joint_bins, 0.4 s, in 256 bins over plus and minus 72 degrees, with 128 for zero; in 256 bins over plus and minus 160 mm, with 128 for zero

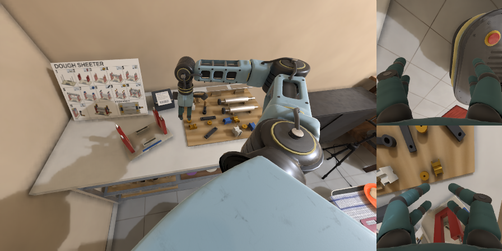R joints 90 79 -93 116 -91 87 86, 413 -338 916, 0 1 -100, -66 75 1, 31, tips 19 -23 131, 19 24 131, -19 23 131, -19 -23 131. L joints -13 22 -46 41 -162 18 -58, 92 290 374, 0 0 -100, 0 -100 0, 112, tips 19 66 131, 19 -66 131, -19 -66 131, -19 66 131. Torso joints 663. Base. Head -44 52. Camera 105 -54 1357, 44 -43 -78, -70 -72 0

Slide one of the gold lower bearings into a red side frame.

119 132 123 128 120 116 109 70 128 128 128 128 128 128 128 128 128 128 128 128 128 128 128 128 128 128 128 255 128 128 128 128 128 128 128 128 128 128 128 128 128 128 128 128 128 128
